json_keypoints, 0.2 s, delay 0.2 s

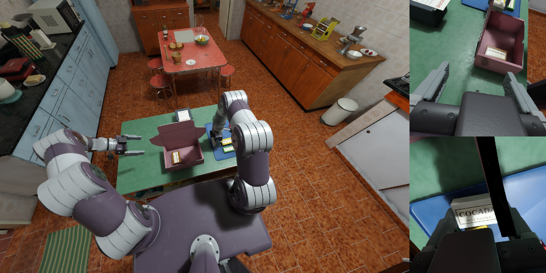R 464 -223 38, 1 1 -100, 99 -10 1, 74. L 477 235 170, 10 -81 -57, -99 -13 1, 94. Base. Camera 12 -18 851, 52 -14 -84, -26 -96 0
{"right": {"points": [462.7, -224.1, 158.5, 416.5, -218.5, 38.2, 510.5, -228.3, 38.8]}, "left": {"points": [464.6, 332.5, 239.0, 420.1, 227.6, 170.9, 533.1, 242.5, 169.3]}, "base": [0.0, 0.0, 0.000]}

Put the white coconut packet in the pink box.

{"right": {"points": [417.0, -203.4, 226.5, 372.2, -198.7, 106.5, 462.4, -206.1, 106.6]}, "left": {"points": [464.0, 332.7, 239.3, 419.5, 227.7, 171.1, 532.5, 242.7, 169.6]}, "base": [-0.1, 0.1, 0.000]}
